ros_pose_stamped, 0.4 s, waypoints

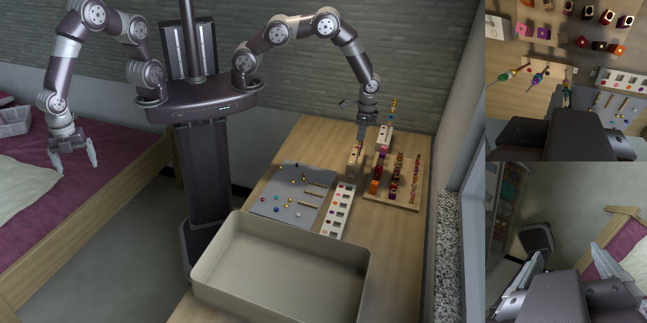R 309 -446 301, 0 0 -100, 0 -100 0, 94. L 278 590 182, 0 0 -100, 77 -64 0, 16. Base. Camera 1321 -139 951, -79 18 -59, 26 97 -4
right_pose: {position: {x: 0.3088, y: -0.4457, z: 0.3008}, orientation: {x: -1.000, y: 0.000, z: 0.001, w: 0.000}}
right_gripper: {position: 0.0940}
left_pose: {position: {x: 0.2777, y: 0.5898, z: 0.1815}, orientation: {x: 0.905, y: 0.425, z: -0.003, w: 0.001}}
left_gripper: {position: 0.0158}
base: {forward: 0.0000, left: 0.0000, turn_left: 0.000}

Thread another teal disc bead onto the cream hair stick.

right_pose: {position: {x: 0.3090, y: -0.4453, z: 0.3009}, orientation: {x: -1.000, y: 0.000, z: 0.000, w: 0.000}}
left_pose: {position: {x: 0.2777, y: 0.5908, z: 0.1693}, orientation: {x: 0.905, y: 0.425, z: 0.000, w: -0.002}}
left_gripper: {position: 0.0298}
